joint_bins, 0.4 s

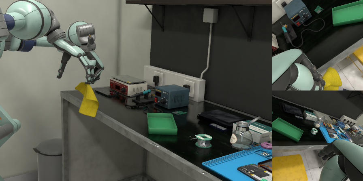R joints 105 20 -88 115 -112 94 -86, 482 15 227, 0 0 -100, 100 0 0, 96, tips 15 -12 123, 21 106 124, 4 106 125, -13 107 122. L joints 74 62 -61 122 78 -108 99, 441 280 152, -31 -29 -91, -64 -64 42, 0, tips 14 -40 125, 23 -45 124, 6 -53 125, -10 -43 56. Torso joints 319. Camera 911 -1066 460, -18 95 -23, 98 20 4

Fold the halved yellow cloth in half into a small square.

128 128 128 128 128 128 128 255 128 128 128 128 128 128 128 128 128 128 128 128 111 133 104 127 102 160 127 0 128 128 128 128 128 128 128 128 128 128 128 128 128
